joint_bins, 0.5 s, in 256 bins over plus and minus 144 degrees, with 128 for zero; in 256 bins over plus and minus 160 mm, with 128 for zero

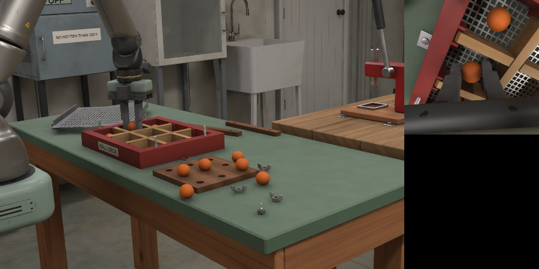R joints 0 27 24 117 -17 40 4, 457 150 42, 0 -1 -100, 52 -86 0, 26. Torso joints 506. Base. Camera -276 -1129 369, 58 78 -24, 79 -61 -5

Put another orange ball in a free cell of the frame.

127 130 127 128 127 126 129 86 128 128 128 128
